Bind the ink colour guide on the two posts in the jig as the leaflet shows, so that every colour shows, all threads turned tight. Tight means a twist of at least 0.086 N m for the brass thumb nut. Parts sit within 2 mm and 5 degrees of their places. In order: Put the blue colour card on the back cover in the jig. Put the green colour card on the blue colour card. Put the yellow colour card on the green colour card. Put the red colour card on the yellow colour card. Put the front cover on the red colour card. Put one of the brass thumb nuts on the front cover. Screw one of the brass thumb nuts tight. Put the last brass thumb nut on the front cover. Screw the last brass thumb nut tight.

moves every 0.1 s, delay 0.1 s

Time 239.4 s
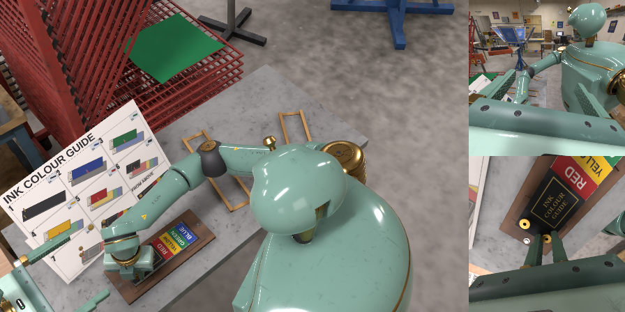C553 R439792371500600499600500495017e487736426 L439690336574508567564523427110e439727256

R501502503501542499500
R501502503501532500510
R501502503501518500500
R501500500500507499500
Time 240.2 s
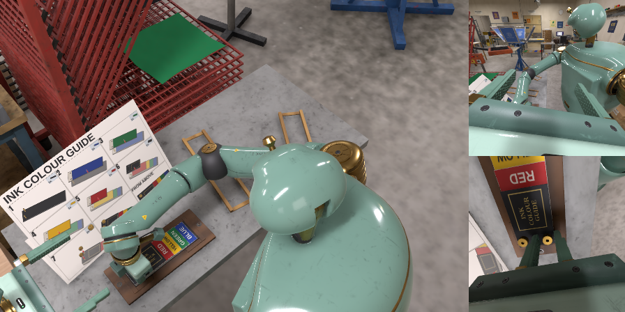C553 R439793371501600500574499432027e488738425 L439690336574508567564523427110e438727256

hold
hold
hold
R501499500
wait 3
R501500500500487501500
R501500500500473501500
R500499500500460500500
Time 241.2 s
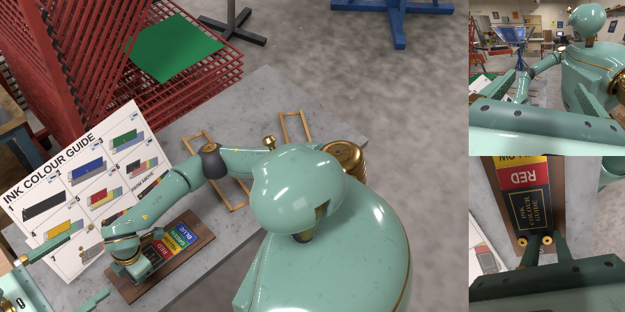C553 R439793371500600500578500438027e488738425 L438690336574508567564523427110e438727256

R500499500500451499500
R500499500499446500500
R500499500499445500500
R501499500500445500500
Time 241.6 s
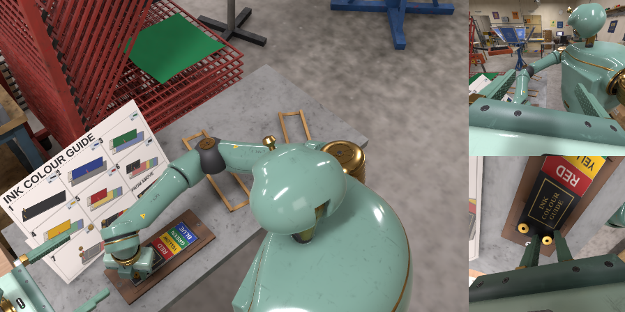C553 R439793371501600500600499502027e487733426 L438690336574508567564523427110e438727256

R500499499500446500500
R500499499500445500500
R500499500499445500500
R501499501499446500500
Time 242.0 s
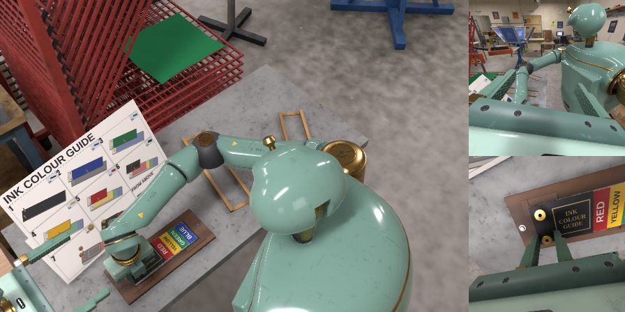C553 R439793371501600501567499574027e485727426 L439690336574508567564523427110e438727256

R501499501500445500500
R500499500500446500500
R500499499500445500500
R500500499499445500500e499495499
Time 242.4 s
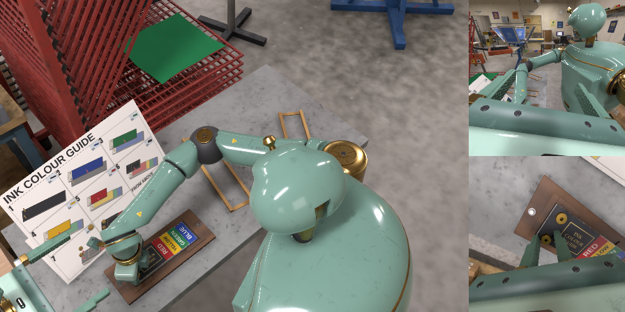C553 R439793372501600501502499600027e485722426 L439690336574508567564523427110e438727256

R500499500499445500500
R500499500500445500500
R501499500500445500500
R501499500500445500500
